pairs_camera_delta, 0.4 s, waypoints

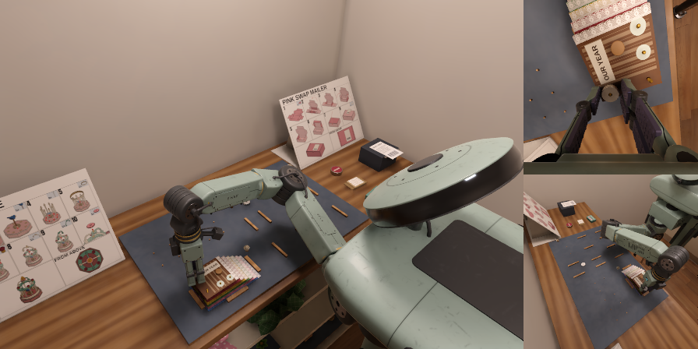R -181 264 952, -1 80 60, 34 57 -75, 32. Base. Camera 1685, 1 -80 -60

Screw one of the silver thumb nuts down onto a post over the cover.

position x=+0 y=+0 z=+0 rotation rx=-0.2 ry=+0.2 rz=+0.0 grip=-12 | base forward=+0 left=+0 turn_left=+0.0
